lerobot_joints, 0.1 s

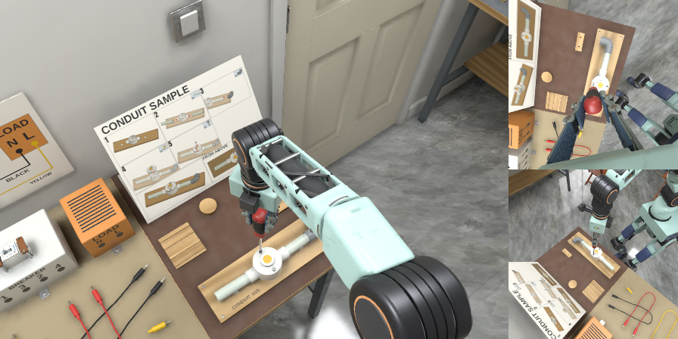R joints 12 23 25 93 -11 65 -125, 526 64 232, 2 0 -100, -63 -78 -1, 31. Torso joints 332. Camera 109 147 1082, 54 -10 -84, -21 -98 -2
{"j1.pos": 11.7, "j2.pos": 23.5, "j3.pos": 25.1, "j4.pos": 93.3, "j5.pos": -11.1, "j6.pos": 64.8, "j7.pos": -124.9, "grip.pos": 23, "t1.pos": 332.3}

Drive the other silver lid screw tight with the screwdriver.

{"j1.pos": 8.9, "j2.pos": 23.3, "j3.pos": 21.6, "j4.pos": 93.4, "j5.pos": -9.9, "j6.pos": 64.5, "j7.pos": -108.3, "grip.pos": 19, "t1.pos": 332.0}
